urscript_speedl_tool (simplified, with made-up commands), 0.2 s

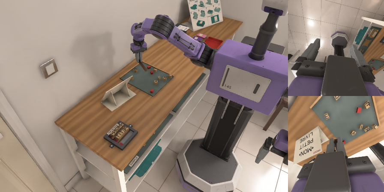R -34 823 1169, 0 100 1, 90 0 44, 11. L 380 563 280, 0 100 0, -82 0 57, 94. Base. Camera 1033, 0 71 71, 100 0 0

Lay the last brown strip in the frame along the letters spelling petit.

right: speedl(in_tool([-0.197, -0.184, -0.053, 0.00, -0.02, -1.03]), a=5)
right: rq_move(235)
left: speedl(in_tool([0.000, 0.000, 0.000, 0.00, 0.00, 0.00]), a=5)
left: rq_move(0)
set_base([0.000, 0.000, 0.00])
